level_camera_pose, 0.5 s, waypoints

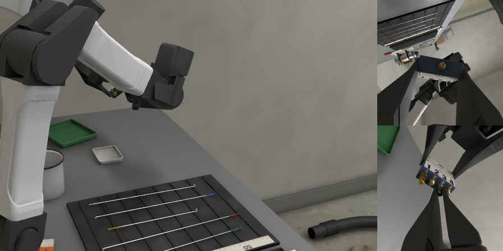R -124 356 1021, -32 27 91, 6 -95 30, 8. L -153 374 1079, 65 44 -62, 75 -52 42, 54. Camera 536, 2 40 92, 100 -5 0
R469589505468527591506405530008 L462593520565544438575448542054

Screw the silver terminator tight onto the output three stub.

R469590505468527591557429541023 L462593520565544439574448542044
